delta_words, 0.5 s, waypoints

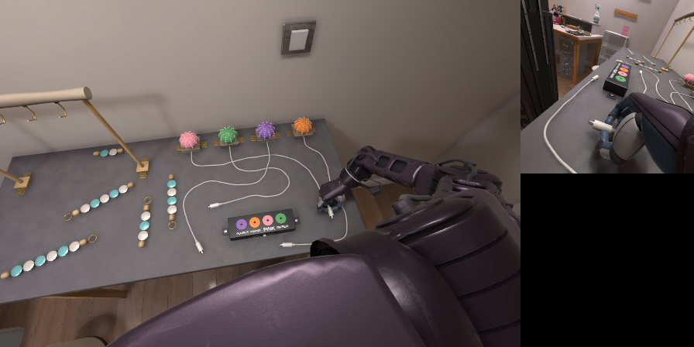R 214 716 251, 4 91 -41, -99 -1 -11, 3, tips 15 26 90, 16 47 91, 5 37 54, -9 36 48, -18 35 44. Base. Head -24 62. Camera 1532, 0 88 47, 100 0 0

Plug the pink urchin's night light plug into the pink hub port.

R left 31 up 35 near 5 tipaway 19 ccw 2 tipleft 5 close 3t500505498i501495498m500500500r500500500l501500500 B500500500
